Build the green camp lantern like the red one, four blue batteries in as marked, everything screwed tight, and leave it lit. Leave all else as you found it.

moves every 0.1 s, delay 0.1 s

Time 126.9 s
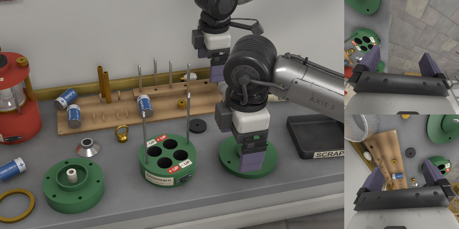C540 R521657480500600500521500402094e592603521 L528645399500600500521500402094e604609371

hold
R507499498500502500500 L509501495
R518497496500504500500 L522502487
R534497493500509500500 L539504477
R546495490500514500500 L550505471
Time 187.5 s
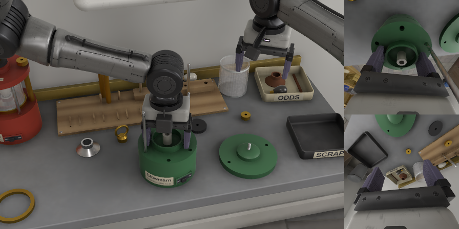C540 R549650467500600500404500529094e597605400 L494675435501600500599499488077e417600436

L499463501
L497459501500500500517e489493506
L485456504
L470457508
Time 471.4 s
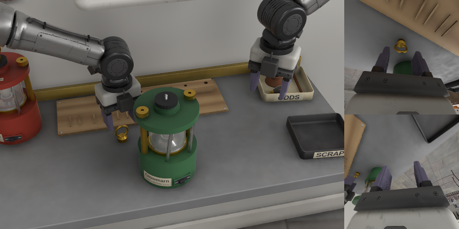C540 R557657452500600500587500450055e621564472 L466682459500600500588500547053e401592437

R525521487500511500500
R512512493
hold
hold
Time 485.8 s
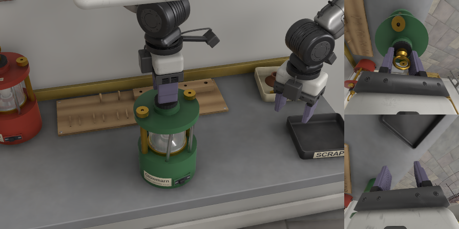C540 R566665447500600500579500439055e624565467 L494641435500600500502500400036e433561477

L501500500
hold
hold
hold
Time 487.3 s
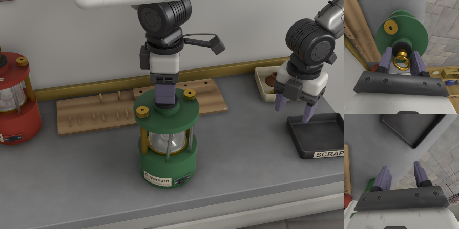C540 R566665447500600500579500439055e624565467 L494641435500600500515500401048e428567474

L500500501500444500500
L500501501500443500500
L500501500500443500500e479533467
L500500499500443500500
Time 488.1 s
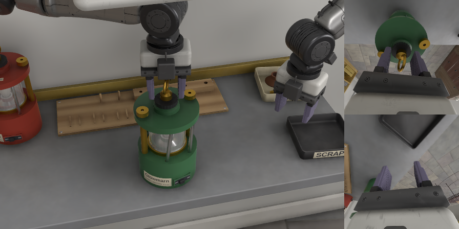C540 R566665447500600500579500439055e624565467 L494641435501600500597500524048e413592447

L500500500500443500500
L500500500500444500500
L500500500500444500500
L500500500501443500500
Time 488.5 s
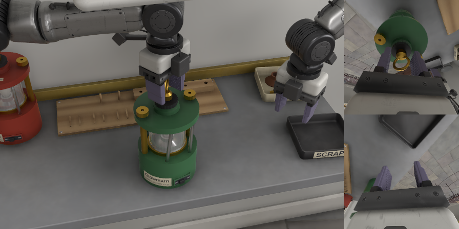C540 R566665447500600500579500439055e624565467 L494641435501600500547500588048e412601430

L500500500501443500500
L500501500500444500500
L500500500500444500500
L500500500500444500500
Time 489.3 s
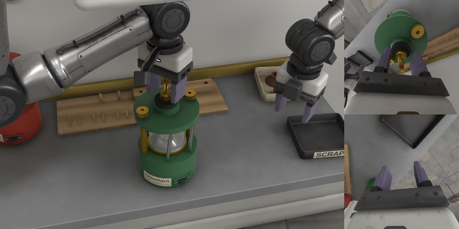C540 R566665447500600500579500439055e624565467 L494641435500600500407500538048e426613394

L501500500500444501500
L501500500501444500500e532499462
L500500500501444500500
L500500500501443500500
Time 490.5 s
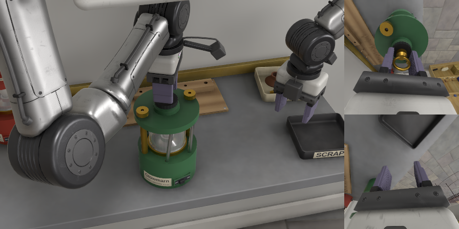C540 R566665447500600500579500439055e624565467 L494641435500600499480499402036e458608363

hold
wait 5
L500498501501525500500e478507513
L501498501501549500500
L500499502500559500500e454512535
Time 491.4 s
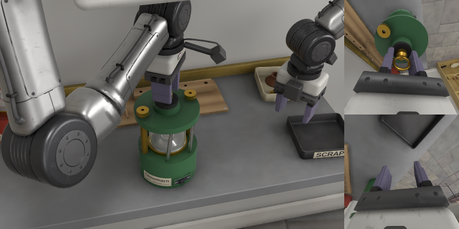C540 R566665447500600500579500439055e624565467 L494641435499600500448499415036e450611369

L501498501500560499500
L500498501500560499500
L500498500500560500500e462502542
L500498500500560500500
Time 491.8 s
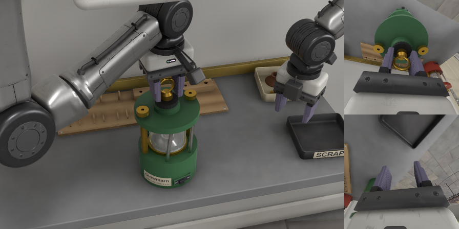C540 R566665447500600500579500439055e624565467 L494641435499600500401499485036e433613385

L500498500500561500500
L500498500500560500500
L500498500499560500500
L500498499499560500500
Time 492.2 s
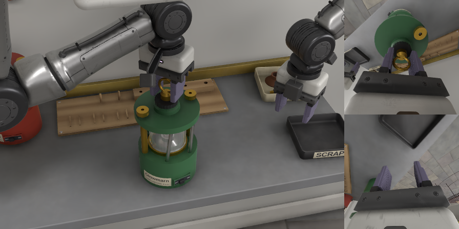C540 R566665447500600500579500439055e624565467 L495641435500600501425499567036e421611403

L500498499500560500500
L500498500500561500500e484484548
L500498500500561500500
L499498500500560500500
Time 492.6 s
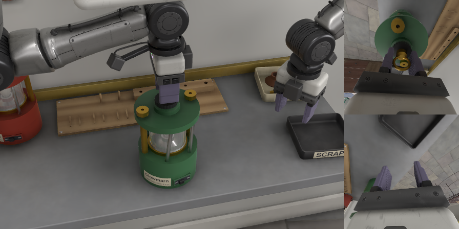C540 R566665447500600500579500439055e624565467 L495641435500600501504499600036e414605423

L499498500500560500500
L499498500500561500500
L500498500500560500500
L500498500500560501500
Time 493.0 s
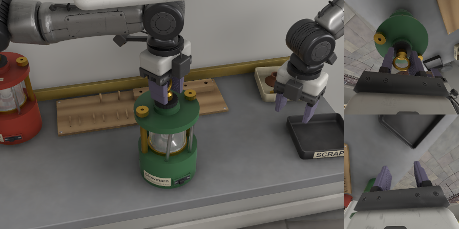C540 R566665447500600500579500439055e624565467 L495642435501600500580499561036e412596440

L499498500500560501500
L499498500500561500500
L499498500500561500500
L499498501500560501500
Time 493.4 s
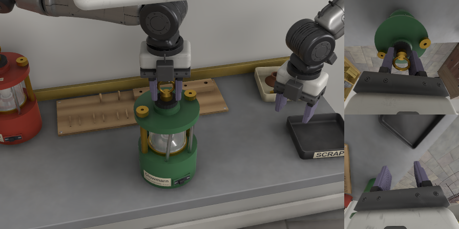C540 R566665447500600500579500439055e624565467 L494642435501600500597499477036e416584457

L500498501500560501500
L500498501500560500500
L500498501500561500500
L500498501501561500500
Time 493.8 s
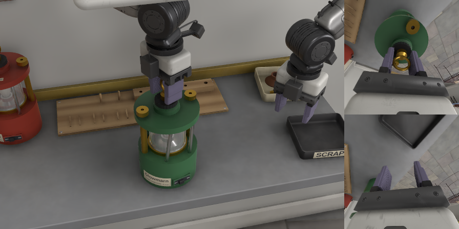C540 R566665447500600500579500439055e624565467 L494642435500600499544499410036e425570471

L500498501501556500500e528468523
L500498501500536500500
hold
hold
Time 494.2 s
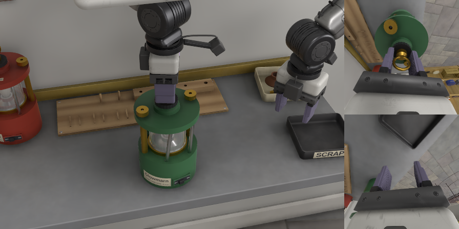C540 R566665447500600500579500439055e624565467 L494642435500600499492499400036e433561477

hold
L500498500500500500510
L500498500501500500508
hold
L501499500500500500500
L502500500500488500500
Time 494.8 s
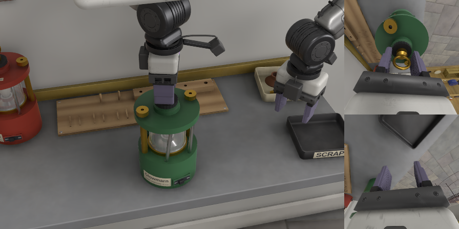C540 R566665447500600500579500439055e624565467 L494641435500600500492500400044e433561478

L501500500500465500504
L500500500500448500500
L500500500500443500500
L501500500500443500500e474535470
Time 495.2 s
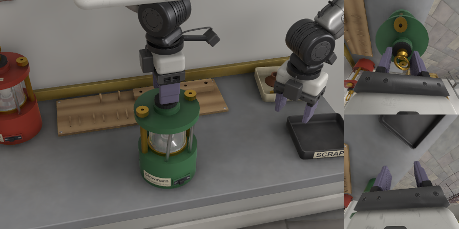C540 R566665447500600500579500439055e624565467 L494641435500600500545500411044e424571470

L500501500500443500500
L500501499500443500500
L500500500500443500500
L500500500500443500500
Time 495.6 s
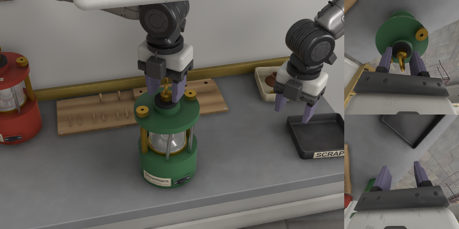C540 R566665447500600500579500439055e624565467 L494641435500600499596500474048e416585456

L500500500501443500500
L500500500501443500500
L500500500500443500500
L500500500500443500500
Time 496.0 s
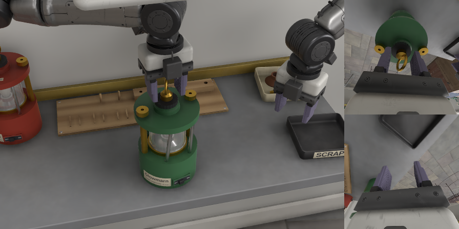C540 R566665447500600500579500439055e624565467 L494641435500600500584500554048e412595441

L500501500500442500500
L500501500500443500500
L500500500500443500500
L500500500501443500500
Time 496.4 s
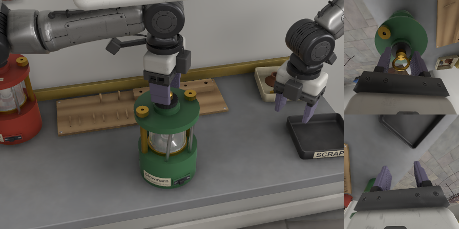C540 R566665447500600500579500439055e624565467 L494641435501600500515500599048e414604423

L500500500500443500500
L500500500500443500500
L500500500500443501500
L501500499500443501500
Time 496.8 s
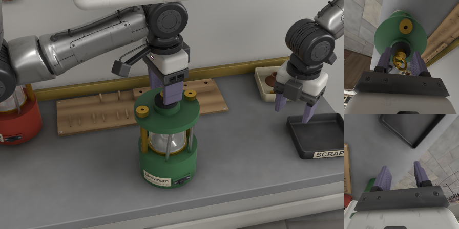C540 R566665447500600500579500439055e624565467 L494641435500600500436500577048e420611405

L501500500501443500500
L500500500501443500500
L500500500500443500500
L501500500500443500500e532501461
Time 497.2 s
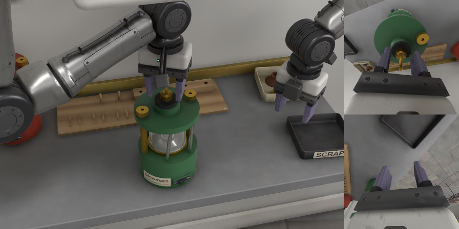C540 R566665447500600500579500439055e624565467 L494641435500600500400500503048e431613386

L501500500501443500500
L500500500501443500500
L500499500500443500500e540493466
L501499500500443500496
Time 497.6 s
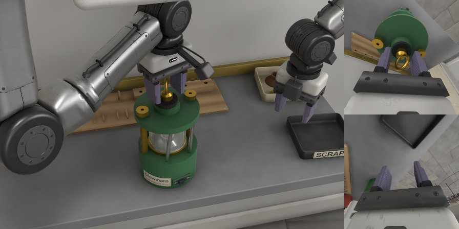C540 R566665447500600500579500439055e624565467 L494641435500600499432500427048e447611370

L501500501500443500500
L500500500500456501486e535488479
L500500500501478501500
hold
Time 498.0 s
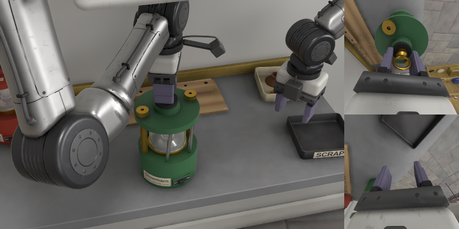C540 R566665447500600500579500439055e624565467 L494641435500600499496499400037e461607362

L500499501501500500496
hold
hold
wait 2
L500499501501524500500
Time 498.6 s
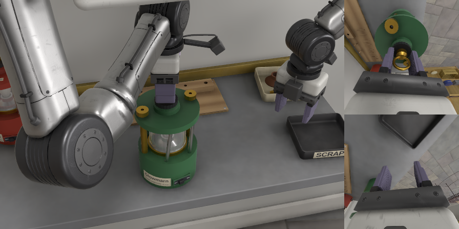C540 R566665447500600500579500439055e624565467 L494641435500600499497499400036e461607361

L500499502501548500500e460514524
L500499502500558500500
L501499501500558499500
L501499501500559499500e457507537
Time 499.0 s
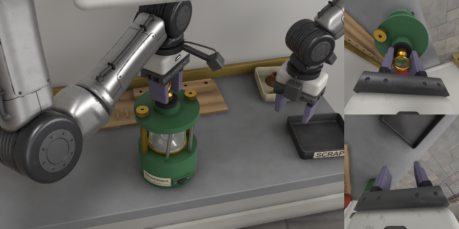C540 R566665447500600500579500439055e624565467 L494641435499600500429499430036e444612373

L501499501500559500500
L501499501500559500500
L501499501500558500500
L501499500500558500500e469497544
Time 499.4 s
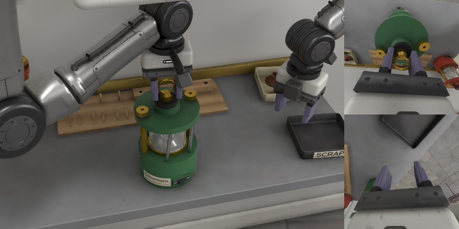C540 R566665447500600500579500439055e624565467 L494641435499600500400499508036e429613390

L501499500500559500500
L501499500500559500500
L501499500500558500500
L501499500500558500500
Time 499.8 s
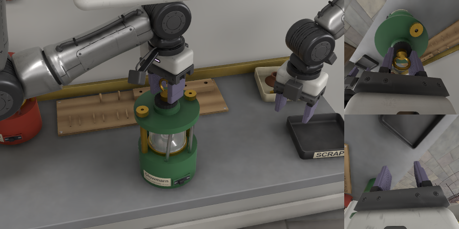C540 R566665447500600500579500439055e624565467 L495642435500600501441499581036e419610408

L501499500500559500500
L501499500500559500500
L500499500500559500500
L500499500500558500500
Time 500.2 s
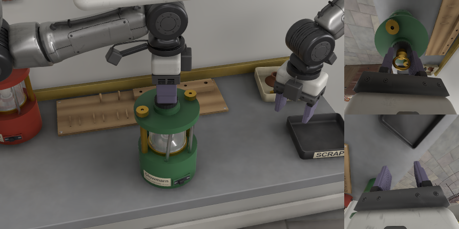C540 R566665447500600500579500439055e624565467 L495642435500600501523499597036e413603426

L500499500500558500500
L500499500500558500500
L500499500500559500500
L500499500500559500500
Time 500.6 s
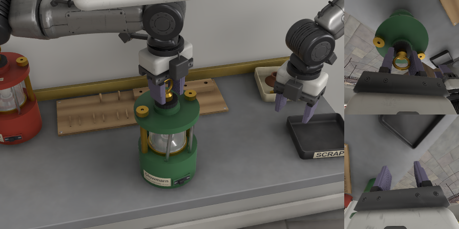C540 R566665447500600500579500439055e624565467 L495642435501600500589499546036e413594444

L500499500500558500500
L500499500500559500500
L500499501500559500500
L500499501500558500500
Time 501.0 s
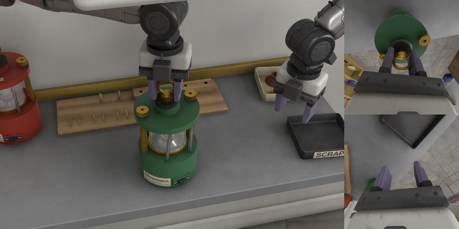C540 R566665447500600500579500439055e624565467 L494642435501600499593499463036e417582460

L500499501501558500500
L501499501501559500500
L501499501500559500500
L501499501500559500500
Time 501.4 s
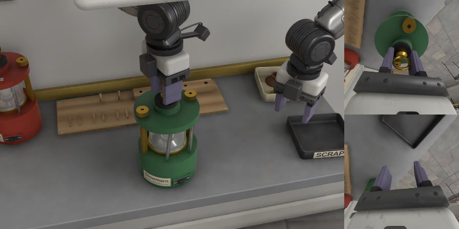C540 R566665447500600500579500439055e624565467 L494642435500600499533499406036e427568473

L501499501500555500500
L501499501500535500500
hold
L501499500
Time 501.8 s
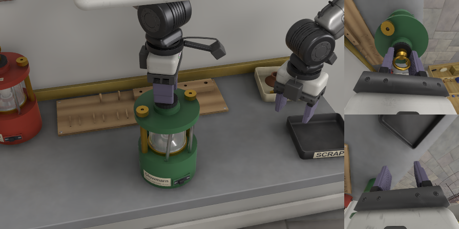C540 R566665447500600500579500439055e624565467 L494642435500600499481499402036e436558479

hold
L501499500500500500510
L501499500500500500508
hold
hold
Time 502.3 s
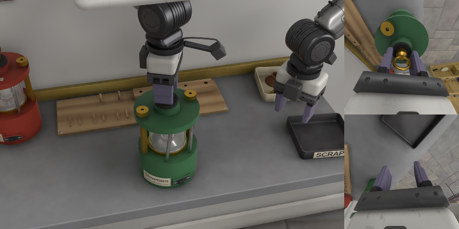C540 R566665447500600500579500439055e624565467 L494641435500600499481499402044e436558479

L500499500500496500504
L500495500500476500500e483514491
L500492500500454500500e471526483
L500495499500443500500e469533477
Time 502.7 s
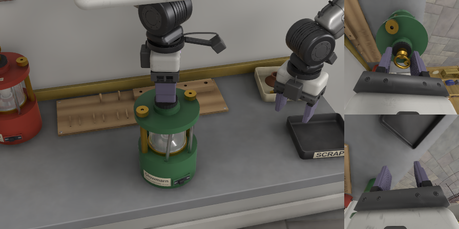C540 R566665447500600500579500439055e624565467 L494639435500600499515499401048e430563476

L500498500500442500500e472534474
L500500500500442500500
L500500500500441500500
L500500500501441500500
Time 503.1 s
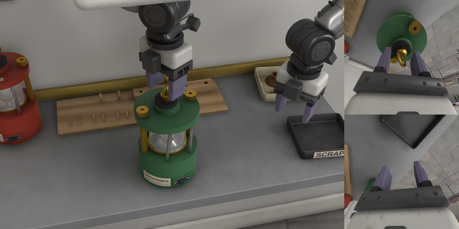C540 R566665447500600500579500439055e624565467 L494639435500600499585499447048e419577464

L500500500501442500500
L500501500500442500500
L500501500500441500500
L500501500500441500500
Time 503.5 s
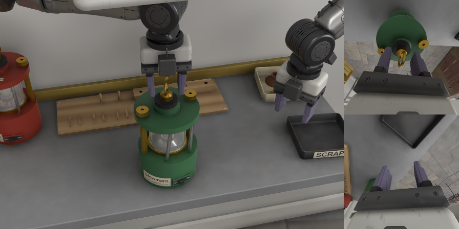C540 R566665447500600500579500439055e624565467 L494639435501600500595500530048e413590450

L500500500500442500500
L500500500500442500500
L500500500500441500500
L500500500500441500500
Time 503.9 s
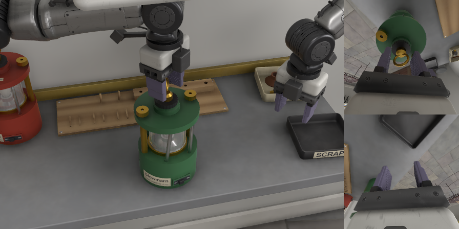C540 R566665447500600500579500439055e624565467 L494639435501600500539500592048e412600433

L500500500500442500500
L500500500501442500500
L500500500501442501500
L501500500500441500500
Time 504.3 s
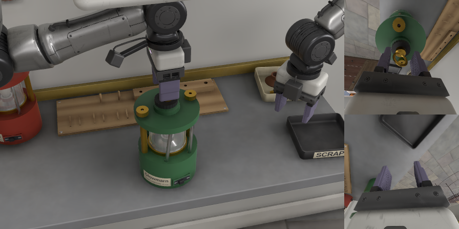C540 R566665447500600500579500439055e624565467 L494639435500600501456499590048e416608414

L501500500500441500496
L500500499500442500500
L500501500500446500460
L500500500500465500460
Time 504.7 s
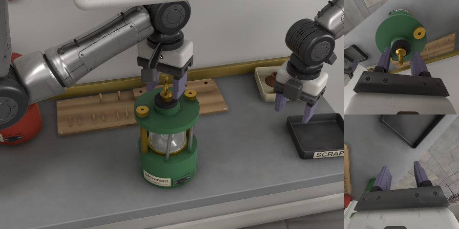C540 R566665447500600500579500439055e624565467 L494639435500600500404500526048e425613396

L500500500501487500460
L500500501501499500460
L500500500500501500468
hold
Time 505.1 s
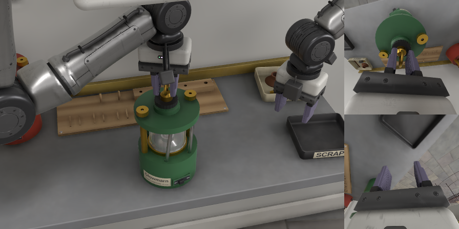C540 R566665447500600500579500439055e624565467 L494639435500600500401500515013e427613393

hold
hold
hold
hold
L500500501500523500500
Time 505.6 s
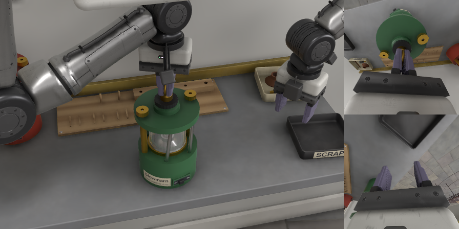C540 R566665447500600500579500439055e624565467 L494639435500600500401500515005e427613393

L500500501500546500500
L500501501500556500500
L500501500501556500500
L500501500501556500500e482486545
